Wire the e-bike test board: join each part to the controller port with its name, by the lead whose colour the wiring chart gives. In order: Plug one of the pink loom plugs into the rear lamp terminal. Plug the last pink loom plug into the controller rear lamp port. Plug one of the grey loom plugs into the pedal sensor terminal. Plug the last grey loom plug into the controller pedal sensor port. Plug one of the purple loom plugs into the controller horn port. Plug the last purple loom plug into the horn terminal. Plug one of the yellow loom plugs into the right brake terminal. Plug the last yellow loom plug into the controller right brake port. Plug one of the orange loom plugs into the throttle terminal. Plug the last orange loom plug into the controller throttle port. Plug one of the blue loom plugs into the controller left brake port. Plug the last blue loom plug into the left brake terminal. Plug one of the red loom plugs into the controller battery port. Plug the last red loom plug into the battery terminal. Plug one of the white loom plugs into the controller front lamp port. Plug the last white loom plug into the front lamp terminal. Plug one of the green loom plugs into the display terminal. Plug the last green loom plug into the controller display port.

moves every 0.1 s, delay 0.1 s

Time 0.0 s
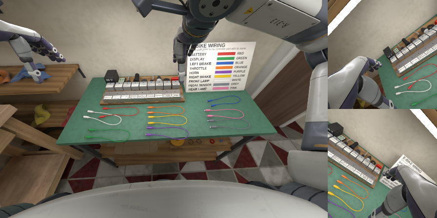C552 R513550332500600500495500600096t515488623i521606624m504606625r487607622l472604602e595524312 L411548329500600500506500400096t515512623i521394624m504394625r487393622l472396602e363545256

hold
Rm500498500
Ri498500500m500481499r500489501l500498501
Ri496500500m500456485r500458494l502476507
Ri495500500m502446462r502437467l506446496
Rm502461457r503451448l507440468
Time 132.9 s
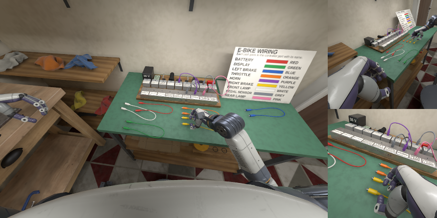C552 R534627327457590504509500600013t517527607i517567608m507544574r490540566l479539559e597627244 L377589311550584478440515422024t515472624i521434625m504434625r488433622l473431609e360550227

R488514501
R495515499
R499513499
R500510499
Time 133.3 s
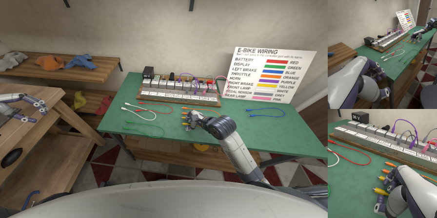C552 R531633327456590503508500600013t517527607i517567608m507544574r490540566l479539559e595628242 L377589311550584478440515422024t515472624i521434625m504434625r488433622l473431609e360550227

R500509498
R500509495
hold
R499502498
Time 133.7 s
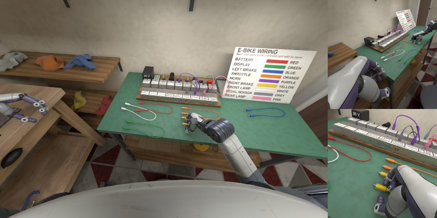C552 R531636326456590504508500600013t517528607i517566608m507544574r490540566l479539559e595628239 L377589311550584478440515422024t515472624i521434625m504434625r488433622l473431609e360550228

hold
hold
R500501500
hold
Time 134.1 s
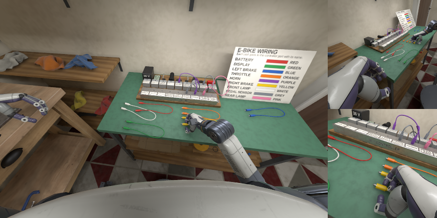C552 R531636326456590504508500600013t517528606i517566608m507544574r490540566l479539559e595628239 L377589311550584478440515422024t515472624i521434625m504434625r488433622l473431609e360550227

Rt500505500i500495500
hold
Rt500504500i500495500
Rt500502500i501495500
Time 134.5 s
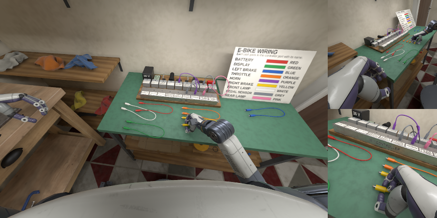C552 R531636326456590504508500600007t518531606i518562608m507544574r490540566l479539559e595628239 L377589311550584478440515422024t515472624i521434625m504434625r488433622l473431609e360550228

Ri501495500
Rt500502500i501495500
Rt500503500i501495500
Rt500503498i500497498
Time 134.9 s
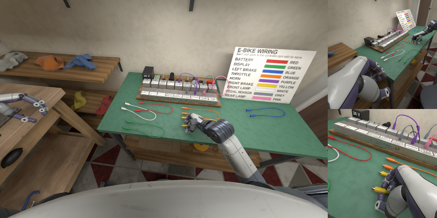C552 R531636326456590504508500600003t518533607i519557608m507544574r490540566l479539559e595628239 L377589311550584478440515422024t515472624i521434625m504434625r488433622l473431609e360550228

Rt501510494i502491493m500500497r500500498l500500498
Rt502516491i503485490r500500497
Rt501511495i502490494m500500497r500500497l501500497
Rt500506497i500493497m500500497r500500497
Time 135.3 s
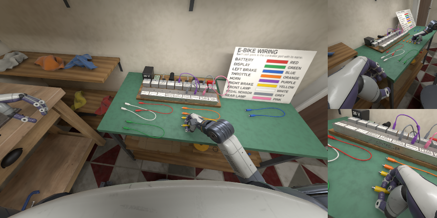C552 R531636326456590504508500600001t518534606i520556607m507544571r490540563l479539557e595628238 L377589311550584478440515421024t515472624i521434625m504434625r488433622l473431609e360550227

Rm500500497r500500497l501501498
Ri499493496m500500497r500500497l500500498
Rm500500497r500500497l500500498
R500499500
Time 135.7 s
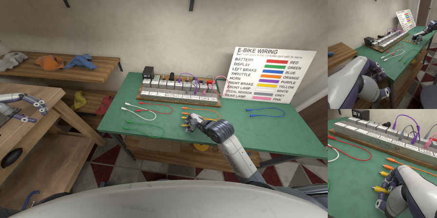C552 R531636326456590504508500600001t518534606i519556607m507544567r490540560l479540554e595628238 L377589311550584478440515422024t515472624i521434625m504434625r488433622l473431609e360550227

R500494500m500500497r500501497l500501498
R500487501
R499474505501498499500m500500497l500501498
R498461510502495496500
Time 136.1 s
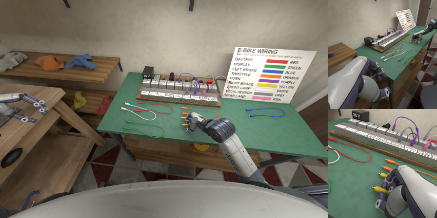C552 R530631327456590504508500600001t518534606i519556607m507544564r490541557l478541552e595628242 L377589311550584478440515422024t515472624i521434625m504434625r488433622l473431609e360550228

R495446520505490493500m500501499r500501499l500501499
R492436528507486490500t501507496i502492495
R489430526510482488500t501509495i502490494r500502499
R488428517512479485500t501506496i501493496
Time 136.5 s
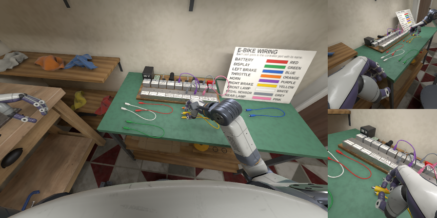C552 R528608335467594506490491599002t518534606i520556607m507545563r490542556l478542551e594622270 L377589311550584478440515422024t515472624i521434625m504434625r488433622l473431609e360550227

R486428506514476484500
R485428500516474483500t500506497r499501500e508442569
R485429498517473483500t500507496i501492495e518428562
R486429498518473483500t500509495i502490494e522418552
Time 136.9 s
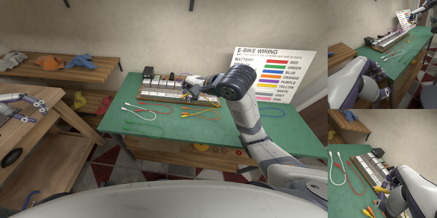C552 R523581337485597518455477586002t518535606i519556607m507545563r490543556l478542551e596601298 L377589311550584478440515422024t515472624i521434625m504434625r488433622l473431609e360550227

R488430495518473484500t501511494i503488493e514421541
R490430491518474485500t501513493i503487492e508427531
R493430490517477487500t501515492i503485491e499436525
R496430490516480488500t502517490i504484489e502436517
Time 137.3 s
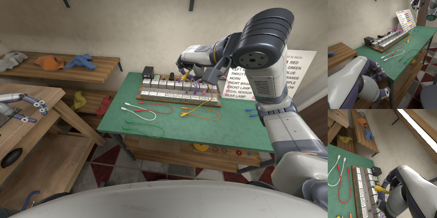C552 R520554335496593538424473559001t519535606i519556607m507545563r490543556l478542551e599572312 L377589311550584478440515422024t515472624i521434625m504434625r488433622l473431609e360550228

R502435490515483490500t501517490e506442508
R509444489513487491500t501519489i504482488e509451501
R516457488512489493500e510470496
R521470489511491493500t501517490i503483489e512484493
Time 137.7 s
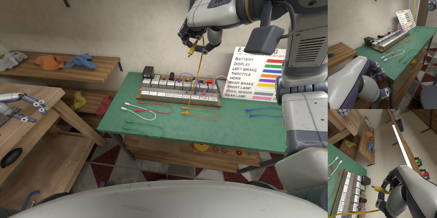C552 R523531332499584554411474539001t518535606i519556607m507545563r490543556l478542551e602552313 L377589311550584478440515421024t515472624i521434625m504434625r488433622l473431609e360550228

R524485490510491493500t501513493i503487492m500500499r500500499l500500499
R525495490509492493500t500508496i501491495
R525501490509492494500
R525503490508493494500
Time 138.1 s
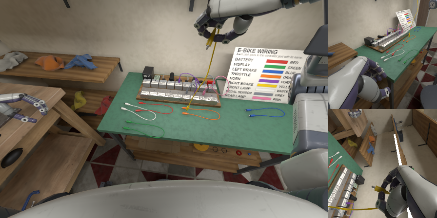C552 R532527328499576564406478525001t518534606i519556608m507545562r490543555l478542550e609553308 L377589311550584478440515421024t515472624i521434625m504434625r488433622l473431609e360550227

R525505491508493494500
R524507492507494494500
R524514499507494495500
R522523510506494495500
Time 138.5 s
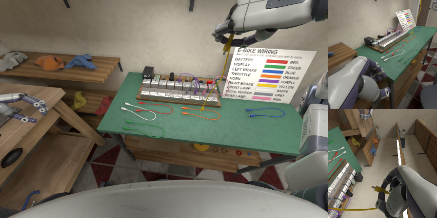C552 R541530326499569572402483514001t518534606i519556608m507545562r490543555l478542550e618560300 L377589311550584478440515421024t515472624i521434625m504434625r488433622l473431609e360550227

R518535533506495495500
R512544553506496496500
R505551564505498496500
R499555566506500496500t500511495i502489494m500500501l501500501e489544490
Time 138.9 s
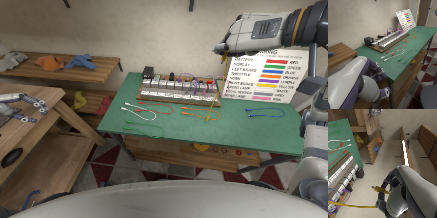C552 R546545343498564577401488508001t518534606i519556608m507545562r490543555l478542550e621577290 L377589311550584478440515421024t515472624i521434625m504434625r488433622l473431609e360550227

R495557563506503495500t501513493i503487492
R493558559506504495500t501515492i503485491
R493558556506505496500t502517491i504484490
R493557554505506496500t502518489i504482488
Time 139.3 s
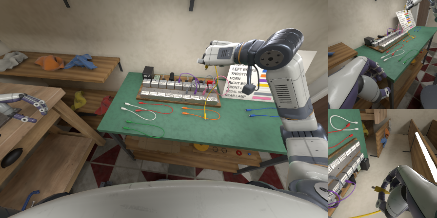C552 R545567366505558581401493511001t518535606i519556608m507545563r490543555l478542551e616591289 L377589311550584478440515422024t515472624i521434625m504434625r488433622l473431609e360550227

R493557552505507496500t502519488i504482487
R492556551504507496500
R492557549504507496500
R493555547503506497500e470524506
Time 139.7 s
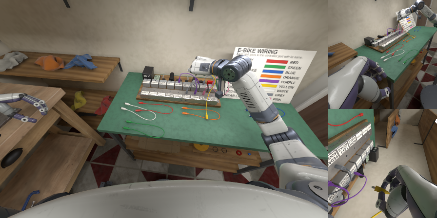C552 R543588386516553583402498520001t518535606i519556608m507545563r490543555l478542551e607600290 L377589311550584478440515422024t515472624i521434625m504434625r488433622l473431609e360550227

R493553544503506498500e470521506
R494548540502505498500e472516507
R495538532
R496529524
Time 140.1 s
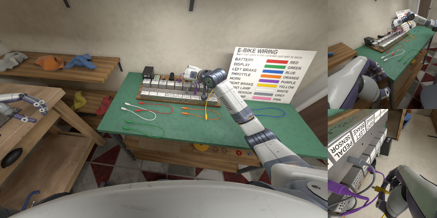C552 R541607401522551583403501526001t518535606i519556608m507545563r490543555l478542551e597607292 L377589311550584478440515422024t515472624i521434625m504434625r488433622l473431609e360550227

R497517514501501500500
R498508507
Rt501515492i503485490m500500499
R499501501t501511494i502489493r500501499l500501499
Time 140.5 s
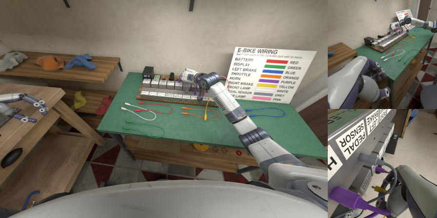C552 R541612405523550583404500527001t518535606i519556608m507545563r490543555l478542551e594607293 L377589311550584478440515422024t515472624i521434625m504434625r488433622l473431609e360550227

Rt501509496i502490495l500500499
hold
R500499500t501510495r500500501
hold
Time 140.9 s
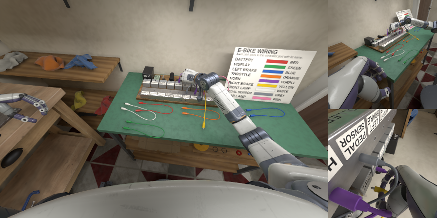C552 R540612405523550583404500527002t518534607i521556608m507545562r490544555l478542550e594607293 L377589311550584478440515422024t515472624i521434625m504434625r488433622l473431609e360550227

hold
R500499500
hold
hold
hold
